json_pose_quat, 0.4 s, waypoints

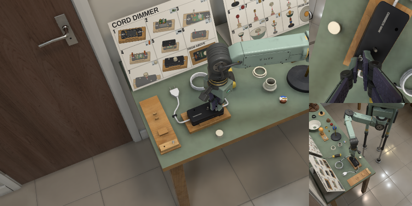R 593 -234 74, -1 0 -100, 93 -38 -1, 7. Base. Camera 437 365 966, 35 -48 -80, -91 -40 -15
{"arm": {"position": [0.593, -0.234, 0.074], "rotation": [0.001, -0.830, -0.558, 0.005], "gripper": 0.007}, "base": [0.000, 0.000, 0.000]}

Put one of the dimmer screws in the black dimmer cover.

{"arm": {"position": [0.593, -0.234, 0.069], "rotation": [0.004, -0.830, -0.558, 0.001], "gripper": 0.000}}
